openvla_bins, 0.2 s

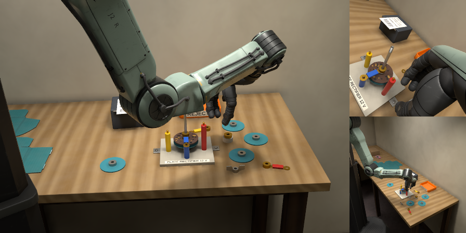R 131 -3 1163, -8 91 41, -49 -39 78, 33, tips 20 29 149, 30 82 150, 8 81 150, -14 49 80. Base. Camera 1528, -5 -88 -47

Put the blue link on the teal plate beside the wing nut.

117 118 126 130 126 125 68 128 126 127 128 126 128 128 127 128 128 128 128 128 128 128
